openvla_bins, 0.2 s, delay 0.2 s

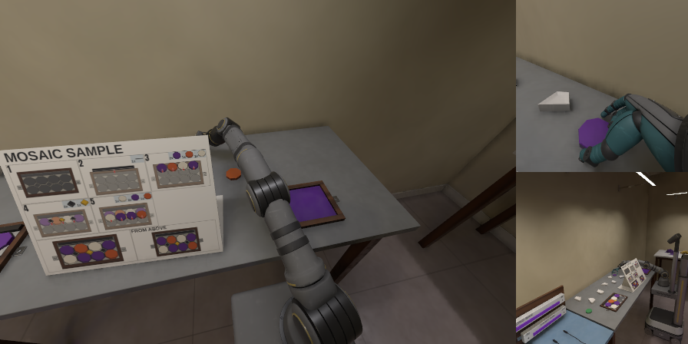R -264 -77 767, -58 74 33, -43 -62 65, 41, tips 13 3 105, 13 76 106, 6 36 62. Base. Head -12 44. Camera 1345, 0 -72 -69

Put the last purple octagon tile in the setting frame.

128 128 128 128 128 128 61 129 136 128 129 120 128 128 128 126 128 128 128 128 128
